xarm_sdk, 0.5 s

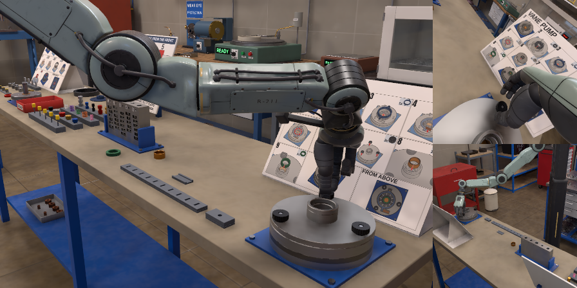R 726 237 77, 0 0 -100, 19 98 0, 46, tips 19 23 149, 31 88 150, 8 89 150, -14 48 80. Base. Camera 622 -575 430, -14 94 -31, 99 15 0
arm.set_servo_cartesian([725.7, 237.4, 77.2, 180.0, 0.0, 169.1])
arm.set_gripper_position(341)
arm.move_thumb(19.0, 23.0, 148.6)
arm.move_index(30.8, 88.2, 150.1)
arm.move_middle(8.4, 88.5, 150.0)
arm.move_ring(-13.6, 48.3, 79.6)
base.move(0.0, 0.0, 0.0)

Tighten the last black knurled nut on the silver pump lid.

arm.set_servo_cartesian([725.6, 237.4, 77.2, 179.9, 0.1, 169.1])
arm.set_gripper_position(317)
arm.move_thumb(19.1, 22.0, 148.9)
arm.move_index(30.8, 83.1, 150.1)
arm.move_middle(8.4, 84.0, 150.0)
arm.move_ring(-13.6, 48.5, 79.1)
base.move(-0.1, 0.0, 0.0)
